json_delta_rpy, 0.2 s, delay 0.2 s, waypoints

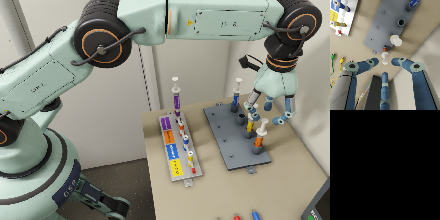R 615 183 175, 1 -1 -100, 91 41 0, 36, tips 0 -26 147, 22 13 146, -22 13 146. Base. Camera 517 -303 650, -24 67 -70, 96 25 -9

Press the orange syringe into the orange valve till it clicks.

{"arm": {"position": {"x": -0.1, "y": 0.0, "z": -23.8}, "thumb": {"thumb_x": 0.0, "thumb_y": -0.4, "thumb_z": -0.4}, "index": {"index_x": 0.5, "index_y": 0.7, "index_z": 0.1}, "middle": {"middle_x": -0.6, "middle_y": 0.3, "middle_z": -0.5}}, "base": {"forward": -0.7, "left": -0.3, "turn_left": 0.0}}
